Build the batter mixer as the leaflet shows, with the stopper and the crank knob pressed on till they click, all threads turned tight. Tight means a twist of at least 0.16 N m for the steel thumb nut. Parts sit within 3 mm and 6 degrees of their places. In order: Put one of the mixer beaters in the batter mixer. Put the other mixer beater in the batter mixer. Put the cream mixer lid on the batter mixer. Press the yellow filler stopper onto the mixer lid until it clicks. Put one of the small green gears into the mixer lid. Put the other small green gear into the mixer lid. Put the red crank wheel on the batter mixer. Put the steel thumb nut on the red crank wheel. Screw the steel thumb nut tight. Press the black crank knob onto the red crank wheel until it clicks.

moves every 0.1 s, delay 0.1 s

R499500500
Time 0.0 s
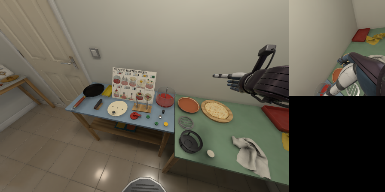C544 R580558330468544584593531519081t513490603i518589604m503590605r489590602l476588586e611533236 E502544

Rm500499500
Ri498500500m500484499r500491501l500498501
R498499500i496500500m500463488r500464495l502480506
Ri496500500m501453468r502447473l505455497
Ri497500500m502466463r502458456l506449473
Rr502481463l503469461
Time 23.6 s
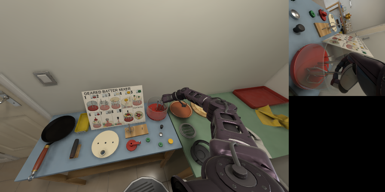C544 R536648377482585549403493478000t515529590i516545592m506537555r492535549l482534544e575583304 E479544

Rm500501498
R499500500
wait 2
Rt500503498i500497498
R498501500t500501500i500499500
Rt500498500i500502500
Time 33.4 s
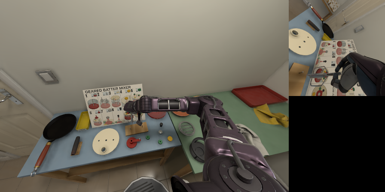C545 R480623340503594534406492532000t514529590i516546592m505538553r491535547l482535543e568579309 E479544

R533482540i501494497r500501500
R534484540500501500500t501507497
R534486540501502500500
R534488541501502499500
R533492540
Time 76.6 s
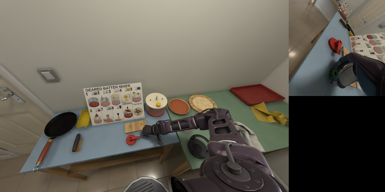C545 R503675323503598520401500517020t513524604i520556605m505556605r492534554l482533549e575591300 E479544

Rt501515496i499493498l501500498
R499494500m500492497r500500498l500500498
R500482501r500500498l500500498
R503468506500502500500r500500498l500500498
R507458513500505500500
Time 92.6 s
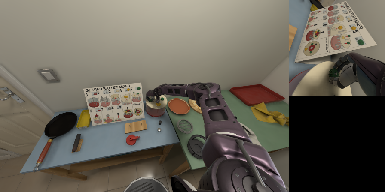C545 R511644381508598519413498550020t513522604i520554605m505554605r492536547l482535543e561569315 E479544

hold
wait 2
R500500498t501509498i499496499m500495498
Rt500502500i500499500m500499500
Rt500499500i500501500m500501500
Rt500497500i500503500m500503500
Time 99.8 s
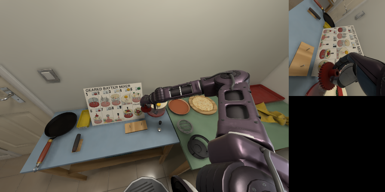C545 R504628356510596527406500535017t513524604i520554605m506554605r491535547l481535543e573551310 E479544

R522485533501489500500e508504495
R523486533501489500500e507517497
R528489537500486500500
R528493538500484500500
R524502533500485501500
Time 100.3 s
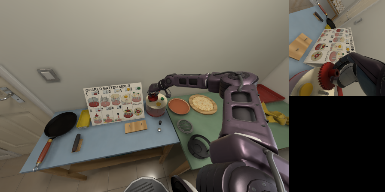C545 R517620375504596529401499515017t513524604i520554605m506554605r491535547l481535543e574557310 E479544

R516509523500488501500
R508513511
R502511503t499517494r500501499
R500506499501499499500
hold
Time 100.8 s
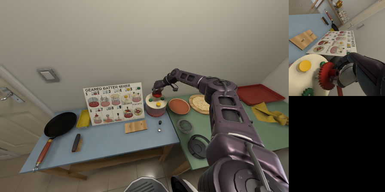C545 R523624383498596528400498501017t513524604i520554605m506554605r491535547l481535543e568564312 E479544

hold
hold
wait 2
Rt502517495
R500498498
hold
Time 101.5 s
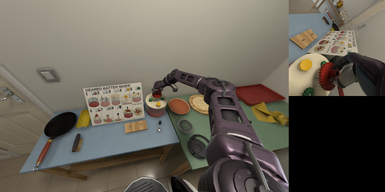C545 R523625383499596529400499500017t512524604i520553605m506554605r492536547l481535543e568564313 E479544

R499498498
R499498498
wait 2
R499500498
R500502498499500500500
R500504498
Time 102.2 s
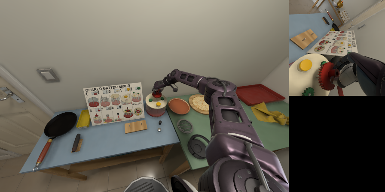C545 R523625383499596529400499500017t512524604i520553605m506554605r492536547l481535543e568565313 E479544

R500504498
R500504499
R500504499
R499505498
R499505498
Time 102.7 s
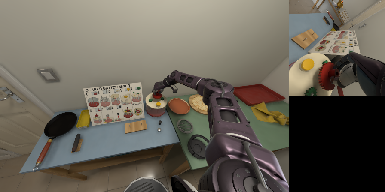C545 R523628382499596528400499500017t512524604i520553605m506554605r492536547l481535543e567566313 E479544

R500504498
R500504499
R500504499
R499505498
R499504498
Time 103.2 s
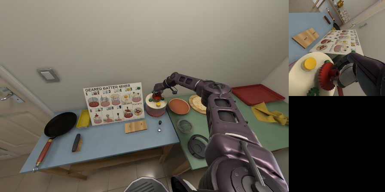C545 R523631382499596528400499500017t512524604i520553605m506554605r492536547l481535543e566568313 E479544

R499504498
R499504499
R499505499
R499505498
R500504498
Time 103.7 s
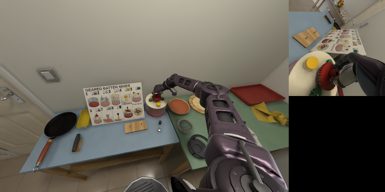C545 R523634382499596528400499500017t512524604i520553605m506554605r492536547l481535543e565570313 E479544

R500504498
R499504499
R499505499
R500505499
R500504498e498501500
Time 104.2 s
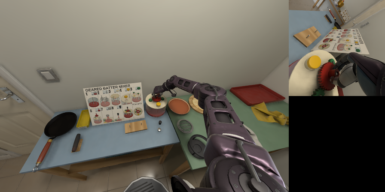C545 R523637382499596528400499500017t512524604i520553605m506554605r492536547l481535543e564571313 E479544

R499504498e497500501
R499504498
R499505499
R499504499
R499502498
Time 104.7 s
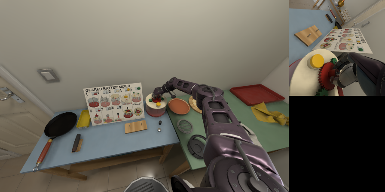C545 R523640382499596528400499500017t512524604i520553605m506554605r492536547l481535543e563573313 E479544

R500498498t503518495m499491497
hold
hold
hold
hold
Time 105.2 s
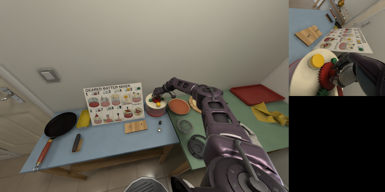C545 R523640382499596528400499500017t513524605i520553605m505553605r492536547l481535543e563573313 E479544

hold
R499500499t501513496i500494498m500494497
Rt500504499i500498499m500498499
R499500498t500499500i500501500m500501500
Rt500497500i499504500m500503500
Rt500495500i499506500m500506500
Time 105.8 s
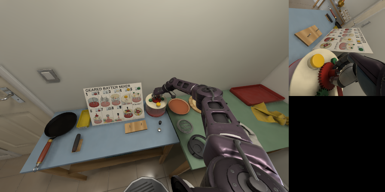C545 R523640383499596528400499500019t513523605i520554605m505554605r492536547l481535543e563573314 E479544

Rt500493500i500507500m500508500r500500501l500500501
Rt500496500m500505500r500498505l501498505
Ri500502500r500499504l500499503
R500493499r500499506l501499505
R500482498
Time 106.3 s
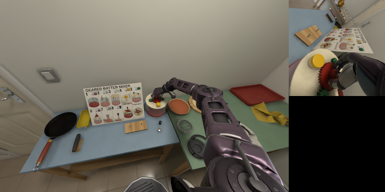C545 R523640382499596528400499500033t513516605i520562605m505562605r492534550l482534546e563573313 E479544

R500473492499501500500t500498500i500503500m500503500r500499504l501499503
R500473481496502500500r500500502l500500501
R502482466494503500500r500500501l500500501
R503494452492504500500e536482480
R503506444491505500500t500499500e533487480
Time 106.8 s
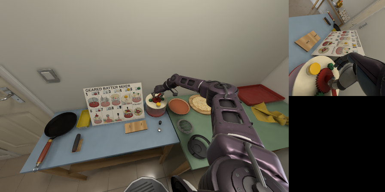C545 R524631376500597524400499503037t513515605i520564605m505564605r492534555l482533550e572566310 E479544

R503516443491505500500
R503524445492505500500
R503530448492504501500
R503534452492504501500
R502539457493504501500
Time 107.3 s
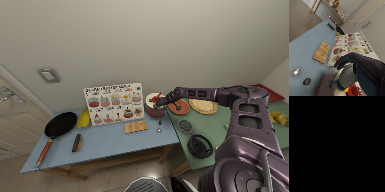C545 R526641347501600509401499512038t513514605i520565605m505565605r492534555l482533550e587564299 E479544

R501543464494503500500e500513498
R501544473495503500500e495519501
R500539483497502500500e493520502
R500528491498501501500e494518501
R500516496
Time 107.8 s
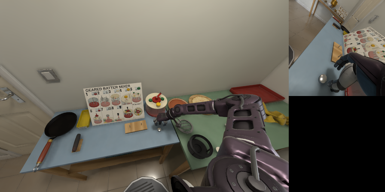C545 R526660333500600501401500517038t513514605i520565605m505565605r492534555l482533550e586571299 E479544

R499507499500500500500
hold
hold
hold
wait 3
R499499500
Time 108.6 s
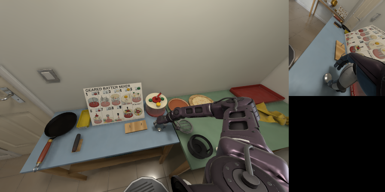C545 R526664332500600500401500517038t513514605i520565605m505565605r492534555l482533550e584574299 E479544

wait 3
R499508500
R499517500
R499521499
R499520499t500506500i500495500m500495500
R499517499
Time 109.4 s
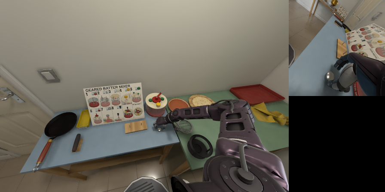C545 R526670332500600500401500517038t513514605i520565605m505565605r492534555l482533550e583578300 E479544

R499514499i500495500m500495500
R499508499t500505500i500495500m500495500
R499503499t500505500i500495500m500495500
Rt500500499i500495500m500495500
Rt500502500i500499500m500499500
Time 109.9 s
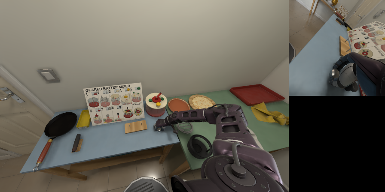C545 R526676332500600500401500517024t513520605i520556606m505557606r492534555l482533550e581583299 E479544

Rt500509498i500498499m500497498r500500499l500500499
Rt501517495i499495498m500495497r500500497l500500498
Rt502520494i499492498m500492497
Rt501518495m500491497l501500498
Rt501516495i499491498r500500498l501501498
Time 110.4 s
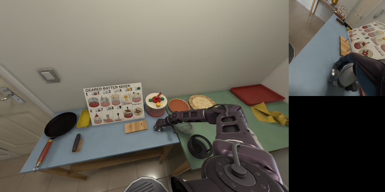C545 R526676332500600500401500517021t513523604i520556605m505557605r492534553l482533548e581583299 E479544

R499494499r500500498
R499483500r500500498l500500498
R499469503500501500500
R499457507r500500498l500500498e510468503
R498451513500502500500
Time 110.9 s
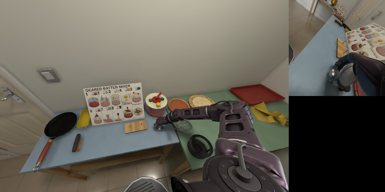C545 R526668333500600500402500518021t513523604i520556605m505556605r492534550l482533545e583578299 E479544

R498450520500503500500
R497452527499503500500r500501498l500501499
R497456532499503500500
R496460537500503500500
R496464540500504499500e487488513
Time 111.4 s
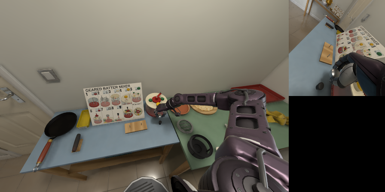C545 R525643348500600500403500523021t513523604i520556605m505556605r492535548l482535543e585564301 E479544

R495467543500504499500e481489517
R496470546500504500500i498491497r499501499l500500499e478492517
R496474547500504500500
R496478549501505500500
R495485545501505500500
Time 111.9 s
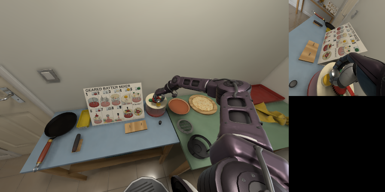C545 R524629371500600499405500530021t513523604i520556605m505556605r491535547l482535543e572562311 E479544

R496493539501505500500
R497502527
R499509513501502499500
R500509503
hold
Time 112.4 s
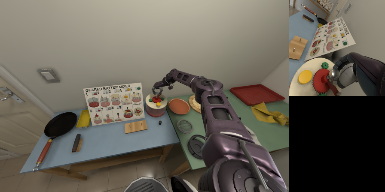C545 R523629383500600500406500535021t513523604i520556605m505556605r491536547l482535543e560566316 E479544

R500500498
hold
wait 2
R499500498
R500503497
R500505497500499500500
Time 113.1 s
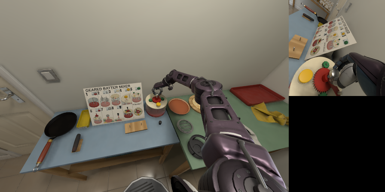C545 R523630383500600500406500535021t513523604i520556605m505556605r491536547l482535543e560567316 E479544

R500505498
R499504498
R499504498
R499504498
R499505499
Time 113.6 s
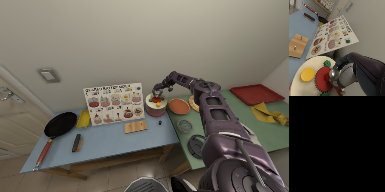C545 R523633383500600500406500534021t513523604i520556605m505556605r491536547l482535543e559568316 E479544

R499504499
R499502499
R499499499
hold
hold
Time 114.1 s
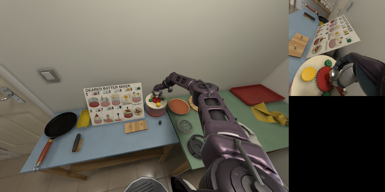C545 R523634383500600500406500534021t513522604i520555605m505555605r491536547l482535543e558570316 E479544

hold
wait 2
R499499499500518500500t501521493i499491497m500491496r500501500
R499499499500536499500t502526490i499488496m500489495
R500499498500541500500
R499499499501535501500e505468501
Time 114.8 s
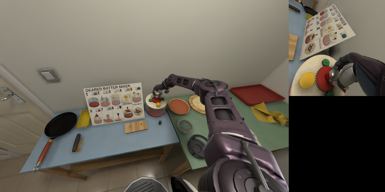C545 R523634383501600500424501565020t513523604i521555605m505556605r491536547l482535543e566563314 E479544

R498499499500531501500m499488495
R499499498500528501500e480464509
R499499498500525500500
R499499499500521500500e492489502
R499499499500520500500
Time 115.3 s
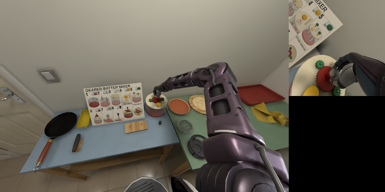C545 R523634383500600500458500591020t512523604i521555605m505556605r491536547l482535543e561550316 E479544

R500499499500520500500e506508498
R499499499500521500500e507512498
R499499499500531500500e506521499
R499499499500542500500
R500499499500550500500
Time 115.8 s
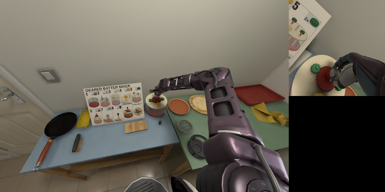C545 R523634383500600499507501600020t512523604i521555605m505556605r491536547l482535543e561555316 E479544

R500499499500552500500
R500499499500553499500e465517509
R500499499500552499500t503520493i498490497m500490496
R500500498500552500500t501508498i499496499m500496499e452512507
R500500498500550500500t500499500i500501500m500501500e445508504
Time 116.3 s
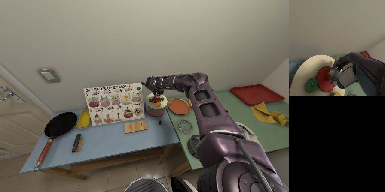C545 R523634383499600500582501557021t513522604i521555605m505556605r491536547l482535543e543562320 E479544

R499499497500534499500t499497500i500503500m500503500
Rt500497500i500505500m500505500
R500499498500503500500t500497500i500503500
Rm500501500
R499499499t500498500r500500501l500500501
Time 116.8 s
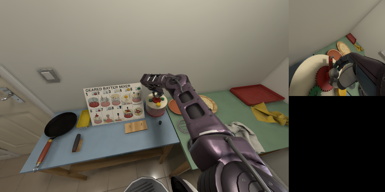C545 R523634383500600500596501529030t512518604i521560605m505561605r491536547l482535543e533564321 E479544

R499499500500489499500t500499500i499501500m501500500r500498505l501499504
R500499500500467499500r500499504l500499503e530480500
R500499499500449500500r500499505l501499505
R500500496500441501500r500499504
R499499497500439501500l501499503
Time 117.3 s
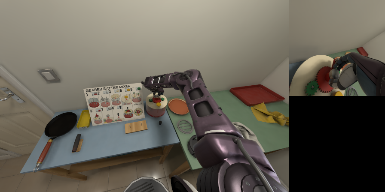C545 R524635383500600500564500577031t512517604i520561605m506560605r491534553l482533548e548557320 E479544

R499498499500439501500r500500502
R498498499500442501500r500500501l500500501
R499498499500450501500r500500501
R499499498500456501500
R500499499501461500500
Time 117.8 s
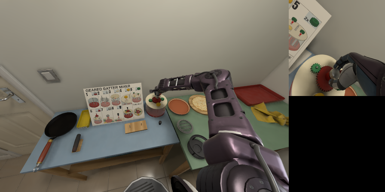C545 R523635383500600498478502597031t512517604i520561605m506560605r491534555l482533550e564555315 E479544

R500498500501464500500
R500498501501468501500
R499498500501469501500e513541492
R500499499500466500500t500505500i500496500m500496500
R502499499500459499500
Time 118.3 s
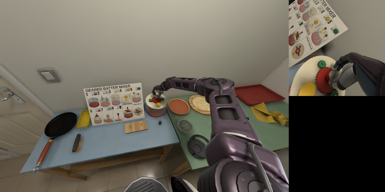C545 R523634383501600499428501570029t512518604i520560605m506560605r491534555l482533550e568567313 E479544

R498498499501456501500m500496500
R497499498501469501500t500504500i500501500m500496500
R498499498501488501500t500499500m500498500
R499499499500512499500t501510498i499497500m500497499r500500499
R500499499500531499500t501520494i499491498m499493497r500500497l500500498e527485492
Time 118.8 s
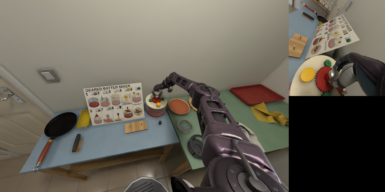C545 R523634383500600500407500537026t513520605i520559605m506556605r491534555l482533550e560573315 E479544

R500499498501540499500t502528489i499487496m499489495l501500498
R498499498501538500500t503526490l501500498
R497499499501534501500i498487496m500488495r500500498l501500498e505474500
R497499499500532501500r500500498e496473504
R498499498500531501500i498488497r500500498l500500498
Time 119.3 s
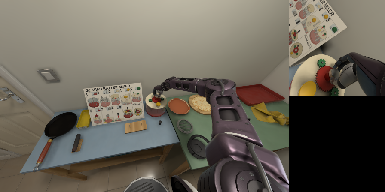C545 R523634383501600500449500586020t511523604i520556605m505555605r492534551l483533547e567560313 E479544

R498499498500534500500t505525490r500500498l500500498
R498499499500537500500e490494504
R498499500500540500500t507525491m499487495r500501498l500501498
R498499500500548500500
R498499500500555500500
